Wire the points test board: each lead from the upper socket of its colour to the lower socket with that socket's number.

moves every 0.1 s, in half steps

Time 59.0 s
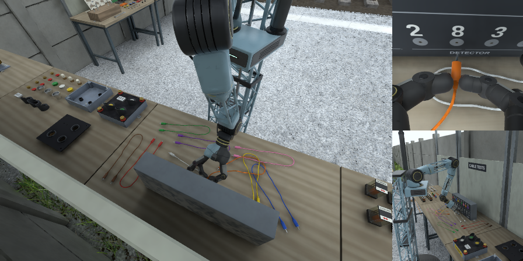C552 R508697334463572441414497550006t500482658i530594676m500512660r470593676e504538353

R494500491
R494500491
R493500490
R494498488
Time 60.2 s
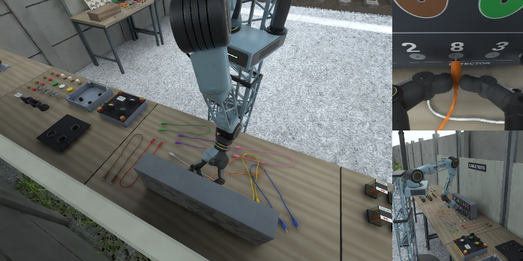C552 R505697330461572442415497553006t500482658i530594676m500512661r470593676e502536353

Rt500511493m500484490
Rt500513492m500481488
Rt500514491m500479486
R497500498t500518488m500474481
R495498494499502502500m500473481
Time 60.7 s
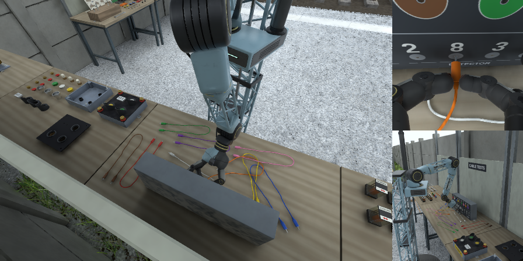C552 R505697330461572443415497553006t500483658i530595676m500512661r470595676e502536353

R492498491t500519488m500472481
R491498488500502500500
Rt500511494m500483491
Rt500501499m500498499
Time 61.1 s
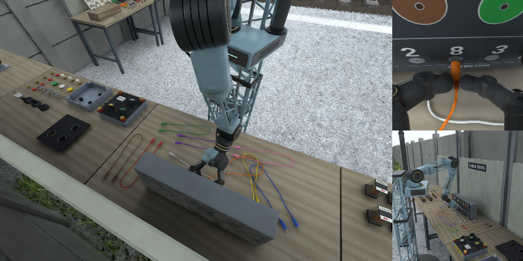C552 R505697329461572443416497554006t500483658i530595676m500512661r470595676e502536354

Rt500499500m500500499
R495500494m500501499
Rt500498500
Rt500498500m500502500
Rt500496500m500504500
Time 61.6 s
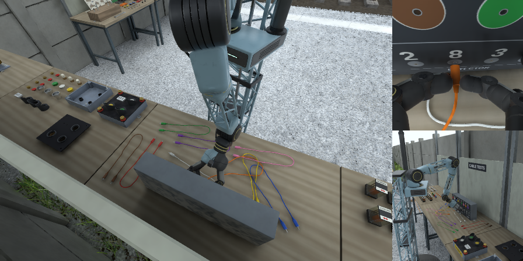C552 R504696328460572443416497554008t500481658i530595676m500513660r470595676e502536354

Rt500497500
Rt500499500
hold
R500500503
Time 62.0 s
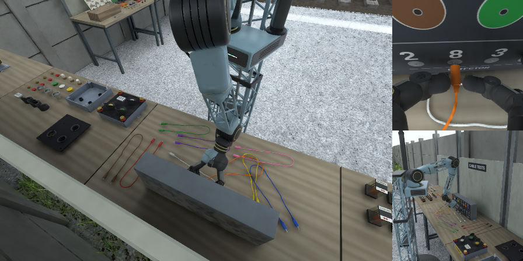C552 R504697328460572443416497554014t500479658i530595676m500516660r470595676e502536354

R502502504501502498500
R504504505504502498500
R506508509505502496500t500501500i500515492m500501500r500514492
R506510509506502495500t500504500i500530481m500496500r500530481
